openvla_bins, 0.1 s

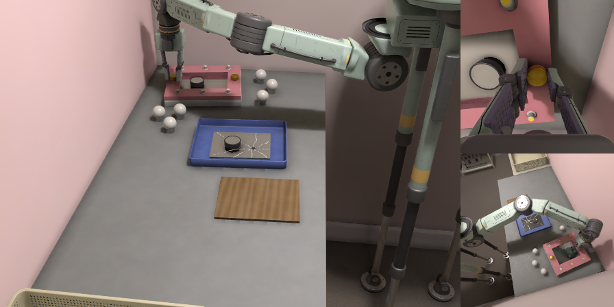R -186 -259 1782, 2 82 57, -99 -6 12, 26. Base. Camera 860, -2 -82 -57

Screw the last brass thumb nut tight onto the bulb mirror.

127 128 128 129 163 152 50 128 128 128
